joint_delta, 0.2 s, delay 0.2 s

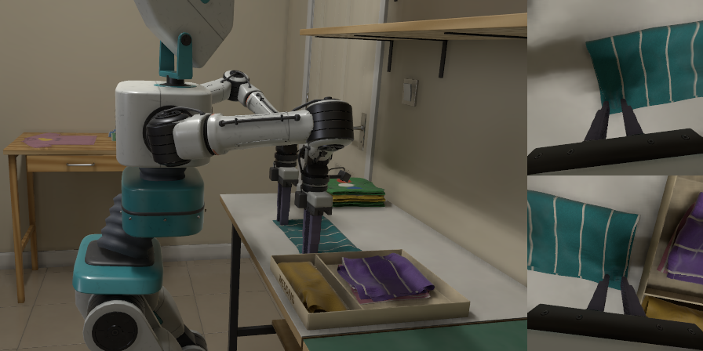R joints 102 27 -114 109 -85 69 -104, 404 -94 14, 0 0 -100, 5 -100 0, 27. L joints 106 40 -121 114 94 -67 69, 404 174 14, 0 -1 -100, -1 -100 1, 27. Torso joints 304. Base. Camera -19 -1304 513, 23 95 -23, 97 -22 5

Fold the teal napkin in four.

R500507498502497499496505 L500506496504492499502505 B500500500
